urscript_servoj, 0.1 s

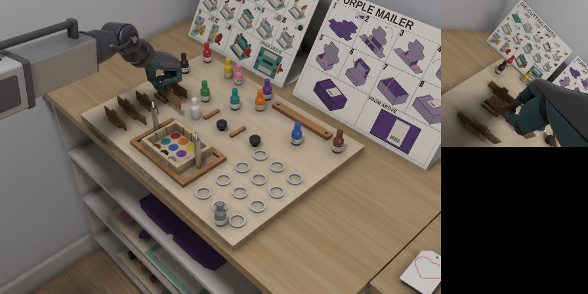R joints -30 80 151 -12 -43 18, 692 359 83, 2 0 -100, 95 31 2, 0, tips 22 43 120, 21 58 122, 5 29 74, -9 31 82, -18 33 72. Torso joints 696. Base. Camera 372 -724 868, 30 68 -67, 91 -42 -3
servoj([-0.5235, 1.3891, 0.151, -0.2022, -0.7484, 0.3122])
rq_move(255)
set_thumb([0.022, 0.043, 0.120])
set_index([0.021, 0.058, 0.122])
set_middle([0.005, 0.029, 0.074])
set_ring([-0.009, 0.031, 0.082])
set_little([-0.018, 0.033, 0.072])
set_torso([0.696])
set_base([0.000, 0.000, 0.0000])

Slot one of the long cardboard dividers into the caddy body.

servoj([-0.4427, 1.3838, 0.120, -0.1254, -0.6924, 0.1683])
rq_move(254)
set_thumb([0.022, 0.047, 0.119])
set_index([0.021, 0.055, 0.121])
set_middle([0.005, 0.029, 0.075])
set_ring([-0.009, 0.031, 0.081])
